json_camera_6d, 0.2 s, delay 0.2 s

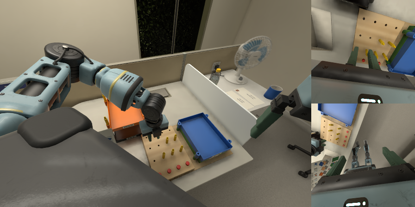R 252 77 215, 0 72 69, 84 37 -39, 110. L -8 158 559, -1 71 70, 94 -24 26, 29. Base. Head 32 44. Camera 659, 0 -72 -69
{"right": {"position": [0.252, 0.077, 0.215], "rotation": [0.535, -0.585, 0.609, 0.845, 0.371, -0.385], "gripper": 0.110}, "left": {"position": [-0.008, 0.158, 0.559], "rotation": [-0.350, -0.663, 0.662, 0.937, -0.240, 0.256], "gripper": 0.029}, "base": [0.000, 0.000, 0.000], "head": [0.560, 0.768]}

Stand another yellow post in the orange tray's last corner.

{"right": {"position": [0.252, 0.077, 0.215], "rotation": [0.535, -0.586, 0.608, 0.845, 0.372, -0.385], "gripper": 0.110}, "left": {"position": [0.040, 0.218, 0.563], "rotation": [-0.350, -0.662, 0.663, 0.937, -0.248, 0.248], "gripper": 0.029}, "base": [0.000, 0.000, 0.000], "head": [0.559, 0.768]}
